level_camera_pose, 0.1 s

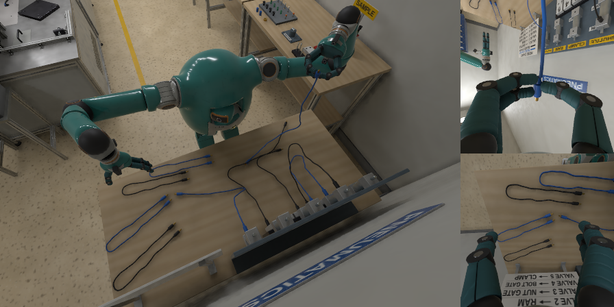R -355 719 289, 0 100 0, 92 0 40, 126, tips 0 -75 146, 12 74 147, -12 74 147. L 287 472 535, -49 33 -81, 85 -1 -52, 5, tips 0 13 129, 12 -7 130, -12 -11 131. Base. Camera 974, 2 88 47, 100 -2 0
R411680322500600500592500540126t500500500i500500500m500500500 L572618384451533419585499448005t500500500i500500500m500500500 B500500500

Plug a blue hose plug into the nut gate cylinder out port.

L584628381457553427586499449000t500486491i500510494m500512493
